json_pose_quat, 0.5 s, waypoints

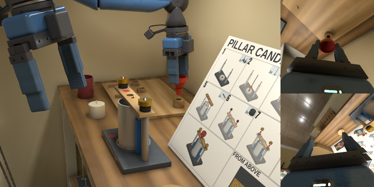R 343 -326 1082, 23 -10 -97, 49 87 3, 94. L 650 145 957, 6 -6 -100, 67 74 0, 49. Base. Camera 395 -861 1254, 13 94 -32, 99 -14 0
{"right": {"position": [0.343, -0.326, 1.082], "rotation": [0.123, 0.254, 0.959, -0.017], "gripper": 0.094}, "left": {"position": [0.650, 0.145, 0.957], "rotation": [0.041, 0.357, 0.933, -0.017], "gripper": 0.049}, "base": [0.000, 0.000, 0.000]}

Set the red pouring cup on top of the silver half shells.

{"right": {"position": [0.342, -0.326, 1.082]}, "left": {"position": [0.589, 0.065, 1.010], "rotation": [0.033, 0.440, 0.897, -0.014], "gripper": 0.046}}
